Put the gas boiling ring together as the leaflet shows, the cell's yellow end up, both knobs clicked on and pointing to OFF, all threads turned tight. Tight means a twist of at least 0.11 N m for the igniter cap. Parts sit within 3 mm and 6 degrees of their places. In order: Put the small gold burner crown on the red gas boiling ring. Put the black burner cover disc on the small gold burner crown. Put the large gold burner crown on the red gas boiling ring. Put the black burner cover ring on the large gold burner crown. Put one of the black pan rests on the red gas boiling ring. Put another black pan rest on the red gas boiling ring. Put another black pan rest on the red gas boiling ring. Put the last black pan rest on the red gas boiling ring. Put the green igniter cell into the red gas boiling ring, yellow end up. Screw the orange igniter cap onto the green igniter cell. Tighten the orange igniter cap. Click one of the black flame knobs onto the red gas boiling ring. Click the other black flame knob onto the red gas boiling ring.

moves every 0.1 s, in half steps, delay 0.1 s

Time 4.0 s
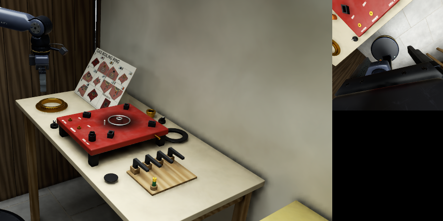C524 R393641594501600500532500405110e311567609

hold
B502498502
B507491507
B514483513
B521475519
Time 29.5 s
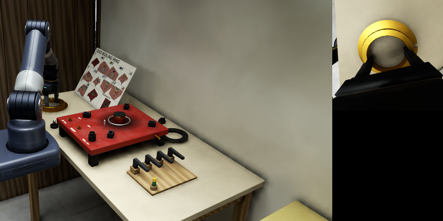C524 R366716718500600501525499597088e372602653

R504474497500512500500
R509446492500524500500
R528418478502548500500
R553408458502570500500
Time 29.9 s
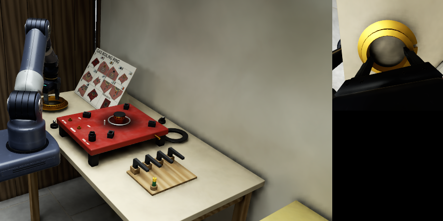C524 R367709716500600500538499592089e373596648

R572418446502582500500
R581436438500588500500
R583452436500588500500
R583462436500588500500
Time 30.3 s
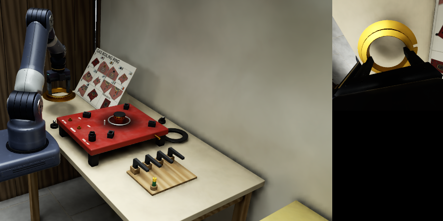C524 R381694706501600501581499559089e379586637

R585468435500590500500
R583472436500590500500
R581474438500590500500
R581474438500590500500
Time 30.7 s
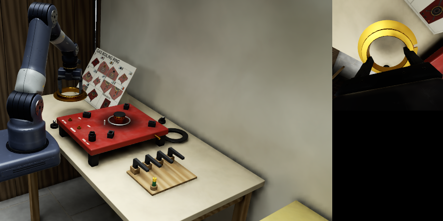C524 R401687691501600501599500486089e388577623

R579474439500588500500
R577476439500588500500
R578476441500588500500
R581474438500588500500
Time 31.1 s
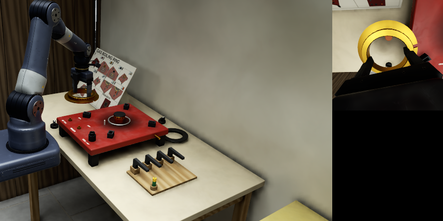C524 R416683680501600501574500433089e391574615

R579474439500586500500
R581474438500590500500
R583474438500588500500
R587474435500588500500
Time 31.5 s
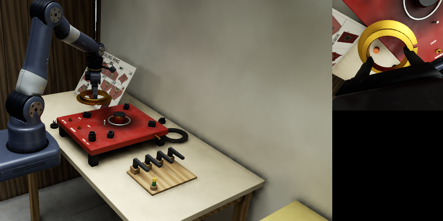C524 R436677664500600501506501400089e396572605

R590478430500588500500
R595486427500588500500
R594510429498584500500
R583534438498576500500
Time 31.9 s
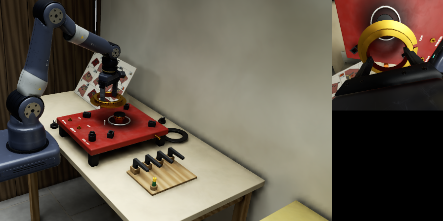C524 R453674651500600501450501414089e400572602

R551548461500552498500
R521548483500526498500
R504528497500508498500
hold
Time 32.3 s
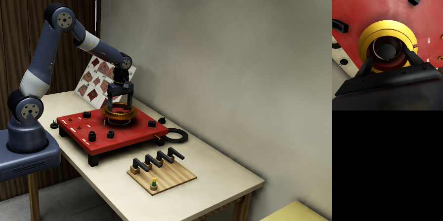C524 R465683642500600501419501441089e409575603

hold
hold
hold
R498504498
R498512498500500502500
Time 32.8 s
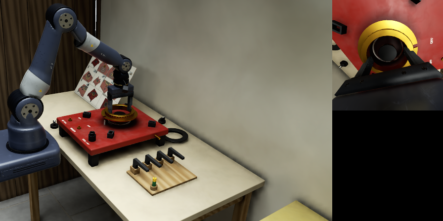C524 R465685642501600501419501441089e409575603

R500520498
R500526498
R500530498
R500528498
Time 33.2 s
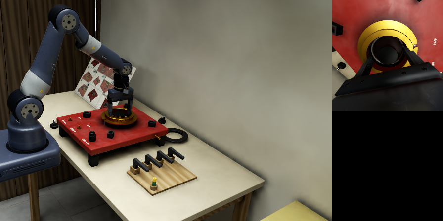C524 R465690642500600501419500442089e412577605

R500516498
hold
hold
hold
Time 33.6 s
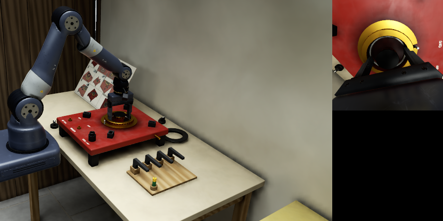C524 R465694642500600501419501441089e414578606

R498498498500500500486
hold
hold
R500500498
hold
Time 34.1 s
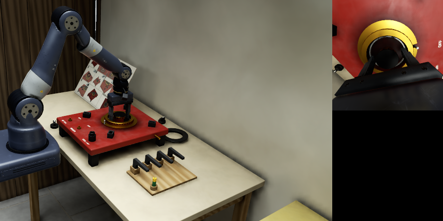C524 R465694642500600501419501441075e414578606

R500484500
R502458500500500500481
R523442503500488500500
R555438511500470500500
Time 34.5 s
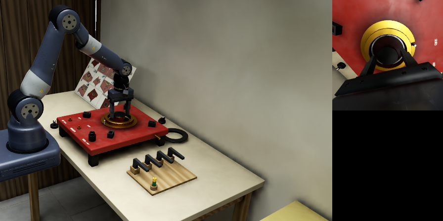C524 R466688642500600501420501440066e412577605

R588454518500454500500
R605482523500446500500
R614502525500440498500
R616508525500434498500
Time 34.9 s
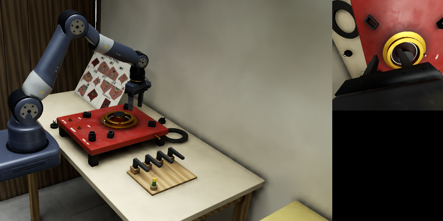C524 R486680647500600501446501416056e419581607

R614512525500432498500
R616516525502432498500
R612524526502434500500
R609534524500436500500
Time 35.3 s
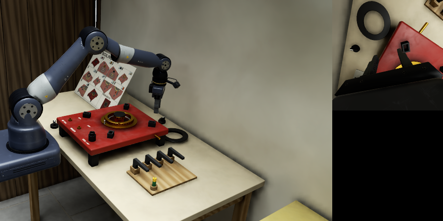C524 R511683653500600501494501400056e437596614

R594556521500440498500
R577578519500444498500
R551580510502458498500
R521566504502478498500
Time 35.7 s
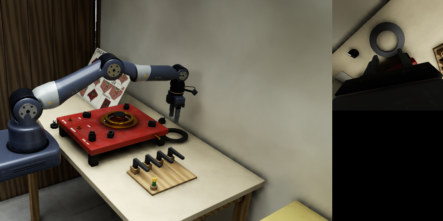C524 R530697657500600500537500407056e454624619

R504540501502490498500
hold
hold
hold
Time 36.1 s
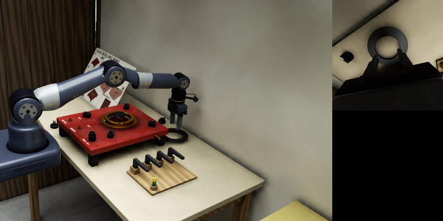C524 R532704657501600501544500410056e457631620

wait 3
R498498498
hold
hold
R498512498
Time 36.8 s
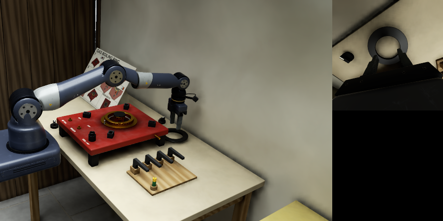C524 R532704657501600501544500410056e457631620

R498528498
R498544498
R498550498
R498548498498500500500
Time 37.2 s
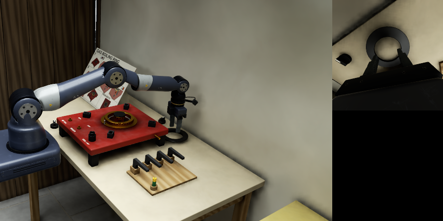C524 R532710657501600501544500410056e457633621

R500534498
R498518498
hold
hold
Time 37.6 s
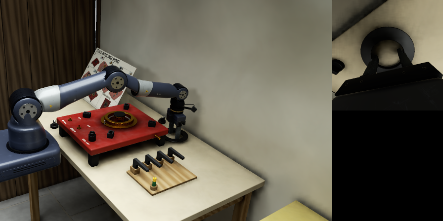C524 R532718657500600500544499410056e458637621

hold
R500498498500500500519
R498498498
hold
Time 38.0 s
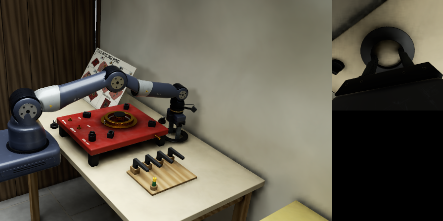C524 R532718657500600500544499410065e458637621

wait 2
R498494500
R500474500
R501444504
R505410515502500498500
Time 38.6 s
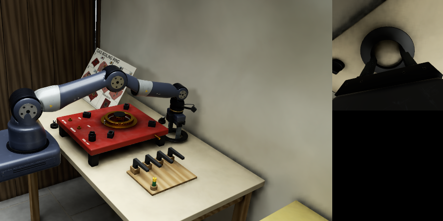C524 R532717657500600499544499410068e458636621

R501392524501500496500
R472396522500500500500
R438404515
R416428497498500502500
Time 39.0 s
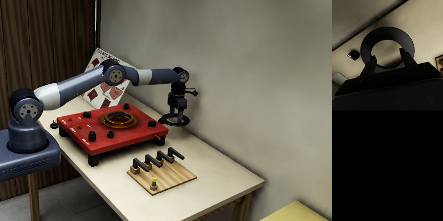C524 R530696662501600500544499410069e455628622

R403440484
R397452475
R393458469
R390466464
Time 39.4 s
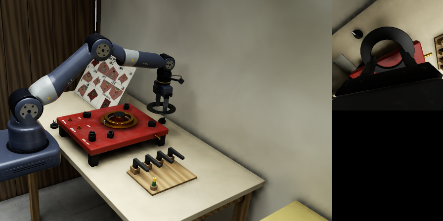C524 R510683660501600499544499410069e440601618

R390470462
R389478456
R390486454
R392502453
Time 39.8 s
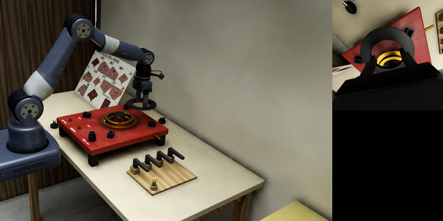C524 R486678651501600500544499410069e421583610

R398518454
R432532467
R468540484
R493530495
